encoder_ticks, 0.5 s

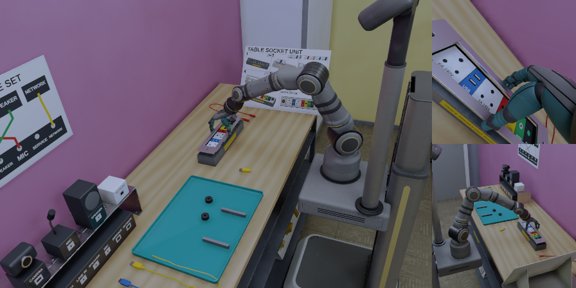R joints -29 21 -39 103 31 26 -27, 562 -19 69, 0 -4 -100, 100 -1 0, 70, tips 12 -1 106, 18 81 106, 4 82 105. Torso joints 443. Base. Camera -51 1167 900, 40 -73 -56, -90 -42 -10
1714,2292,1608,3215,2401,2339,1743,70,12,-1,106,18,81,106,4,82,105,443,0,0,2048

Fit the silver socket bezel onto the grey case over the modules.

1712,2292,1608,3223,2400,2330,1747,56,14,37,103,17,54,106,4,72,106,443,0,0,2048
